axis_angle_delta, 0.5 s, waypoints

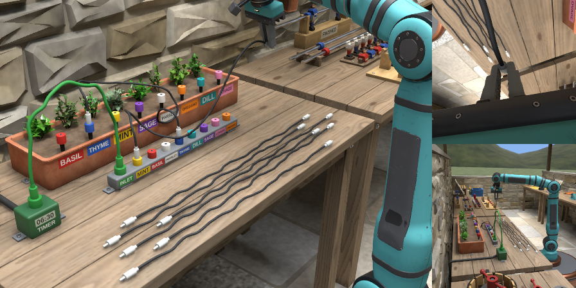R 606 -200 1088, -3 -28 -96, 99 -14 1, 12. Camera -297 969 1527, 61 -65 -46, -72 -69 1

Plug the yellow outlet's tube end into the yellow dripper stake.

position: 10.9 17.8 2.5; rotation: 0.96 -0.19 -0.21 27.8; gripper: 0.0
